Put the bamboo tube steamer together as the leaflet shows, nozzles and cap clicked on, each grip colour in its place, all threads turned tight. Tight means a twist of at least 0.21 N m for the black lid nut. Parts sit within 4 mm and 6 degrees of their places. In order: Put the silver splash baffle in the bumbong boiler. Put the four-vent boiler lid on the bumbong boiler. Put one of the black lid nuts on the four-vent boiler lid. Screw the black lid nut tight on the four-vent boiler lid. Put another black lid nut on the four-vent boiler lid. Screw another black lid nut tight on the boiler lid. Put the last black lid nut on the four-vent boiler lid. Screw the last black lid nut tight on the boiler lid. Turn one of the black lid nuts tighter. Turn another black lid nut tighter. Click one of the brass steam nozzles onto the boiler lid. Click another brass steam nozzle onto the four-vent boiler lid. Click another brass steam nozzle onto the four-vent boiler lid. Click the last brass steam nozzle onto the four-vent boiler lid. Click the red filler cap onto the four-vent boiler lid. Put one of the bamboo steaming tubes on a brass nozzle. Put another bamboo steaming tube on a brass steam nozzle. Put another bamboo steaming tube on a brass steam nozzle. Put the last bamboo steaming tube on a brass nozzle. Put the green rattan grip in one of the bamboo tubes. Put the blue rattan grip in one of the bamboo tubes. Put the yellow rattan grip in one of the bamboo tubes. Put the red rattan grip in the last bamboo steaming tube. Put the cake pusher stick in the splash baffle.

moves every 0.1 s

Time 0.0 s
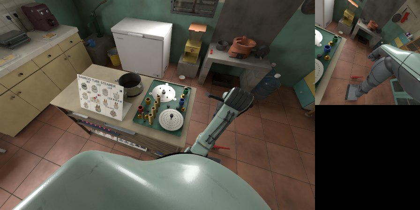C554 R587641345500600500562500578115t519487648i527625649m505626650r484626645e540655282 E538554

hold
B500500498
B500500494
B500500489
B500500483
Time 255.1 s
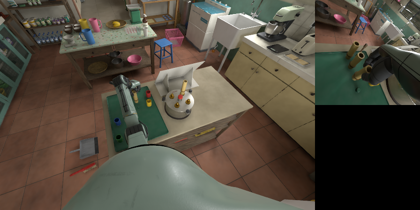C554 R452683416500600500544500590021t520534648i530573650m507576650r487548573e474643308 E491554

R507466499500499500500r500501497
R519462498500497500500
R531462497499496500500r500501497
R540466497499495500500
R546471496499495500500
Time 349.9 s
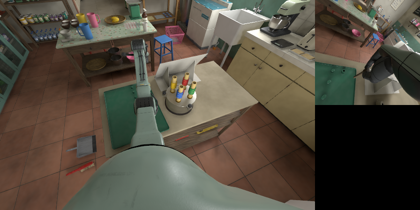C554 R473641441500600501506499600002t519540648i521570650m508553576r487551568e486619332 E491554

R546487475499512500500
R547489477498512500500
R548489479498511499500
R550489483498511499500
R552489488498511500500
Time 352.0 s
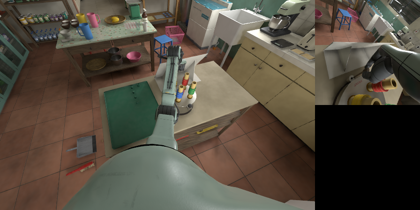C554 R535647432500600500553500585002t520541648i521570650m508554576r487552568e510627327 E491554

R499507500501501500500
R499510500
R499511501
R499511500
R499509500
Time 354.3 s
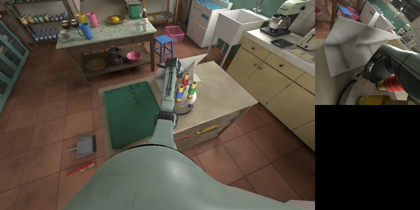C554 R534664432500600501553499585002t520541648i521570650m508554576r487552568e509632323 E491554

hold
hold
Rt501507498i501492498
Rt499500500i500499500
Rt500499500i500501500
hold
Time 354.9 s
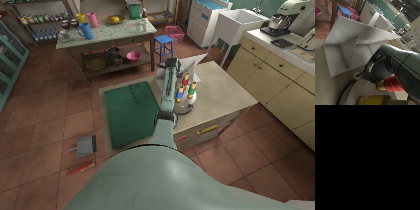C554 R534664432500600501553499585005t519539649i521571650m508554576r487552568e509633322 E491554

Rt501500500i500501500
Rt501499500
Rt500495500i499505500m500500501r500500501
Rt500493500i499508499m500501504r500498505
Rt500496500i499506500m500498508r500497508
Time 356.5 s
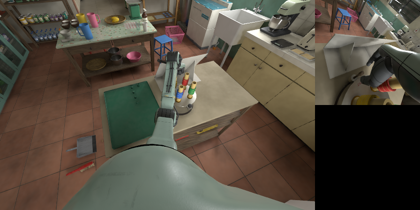C554 R534652432500600501553499585030t520523649i519590650m508552590r487549580e510630325 E491554

R502455497
R504453496
R507453494
R510455491
R514457487
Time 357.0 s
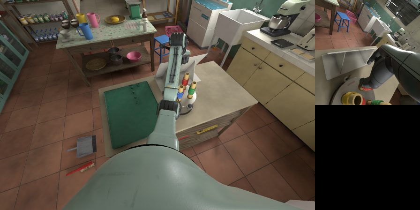C554 R538627428500600501553499585038t519517649i520596650m508552590r487549580e513621331 E491554

R518462483
R520468481
R518477483
R513490487
R507498493
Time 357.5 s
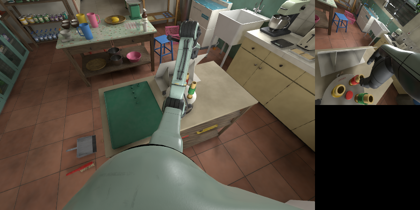C554 R547615420500600501553499585038t519517649i520596650m508552590r487549580e519618332 E491554

R502500498
R500500500
hold
hold
hold
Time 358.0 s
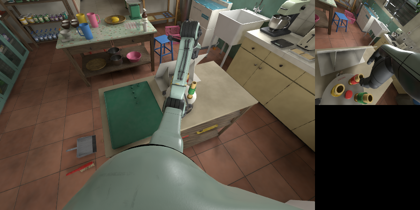C554 R547615419500600501553499585038t519517649i520596650m508552590r487549580e519618332 E491554

hold
hold
hold
hold
hold
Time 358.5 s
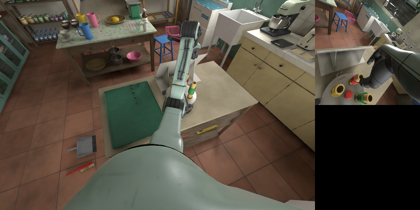C554 R547615419500600501553499585038t519517649i520596650m508552590r487549580e519618331 E491554

done
